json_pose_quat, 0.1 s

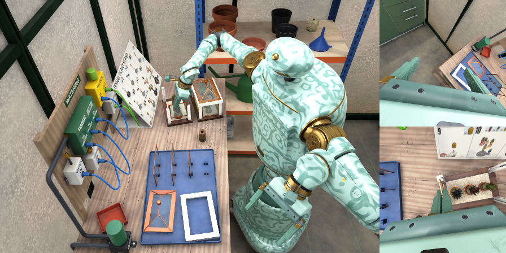R 427 -385 129, 40 -6 -91, -15 -99 0, 2. L 416 431 363, 63 9 -77, 27 -96 11, 110. Base. Camera 708 756 1154, -20 -67 -71, -94 34 -5
{"right": {"position": [0.427, -0.385, 0.129], "rotation": [0.014, 0.976, -0.071, 0.207], "gripper": 0.002}, "left": {"position": [0.416, 0.431, 0.363], "rotation": [0.004, 0.930, 0.146, 0.338], "gripper": 0.110}, "base": [0.000, 0.000, 0.000]}

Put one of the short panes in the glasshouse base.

{"right": {"position": [0.427, -0.384, 0.108], "rotation": [0.014, 0.976, -0.072, 0.207], "gripper": 0.000}}
